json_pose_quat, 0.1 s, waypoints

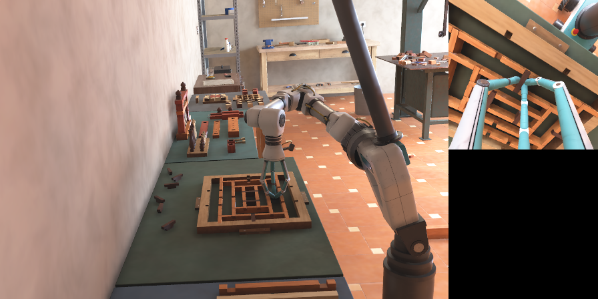R 424 -232 26, 1 -4 -100, -1 100 -4, 7, tips 0 -14 200, 5 6 198, -4 6 197. Base. Camera 548 1380 710, 3 -96 -29, -100 -1 -6
{"arm": {"position": [0.424, -0.232, 0.026], "rotation": [0.003, -0.008, 1.000, -0.020], "gripper": 0.007, "thumb": [0.000, -0.014, 0.200], "index": [0.005, 0.006, 0.198], "middle": [-0.004, 0.006, 0.197]}, "base": [0.000, 0.000, 0.000]}

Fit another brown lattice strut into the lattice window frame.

{"arm": {"position": [0.424, -0.230, 0.026], "rotation": [0.002, -0.007, 1.000, 0.019], "gripper": 0.000, "thumb": [0.000, -0.008, 0.198], "index": [0.006, 0.004, 0.198], "middle": [-0.006, 0.004, 0.197]}}
